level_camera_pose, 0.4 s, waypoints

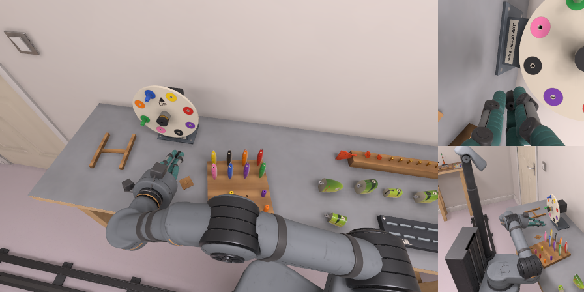R -138 581 404, 17 39 91, -71 -59 38, 12. Base. Camera 669, 0 79 61, 100 0 0
R466645351517539591429441538012 B500500500

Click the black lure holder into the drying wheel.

R461646364517504598424438516000
